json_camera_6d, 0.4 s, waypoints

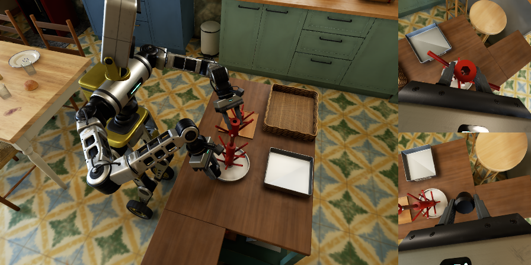R 54 136 872, 43 68 59, -30 72 -62, 40. L 149 -34 1026, 32 91 26, -88 39 -29, 43. Base. Camera 1119, -2 -62 -78
{"right": {"position": [0.054, 0.136, 0.872], "rotation": [0.851, -0.096, -0.517, -0.297, 0.723, -0.623], "gripper": 0.040}, "left": {"position": [0.149, -0.034, 1.026], "rotation": [0.364, 0.138, -0.921, -0.875, 0.389, -0.288], "gripper": 0.043}, "base": [0.000, 0.000, 0.000]}

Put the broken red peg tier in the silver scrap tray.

{"right": {"position": [0.054, 0.136, 0.872], "rotation": [0.850, -0.096, -0.517, -0.297, 0.724, -0.623], "gripper": 0.032}, "left": {"position": [0.149, -0.054, 1.001], "rotation": [0.364, 0.137, -0.921, -0.875, 0.389, -0.288], "gripper": 0.031}, "base": [0.000, 0.000, 0.000]}
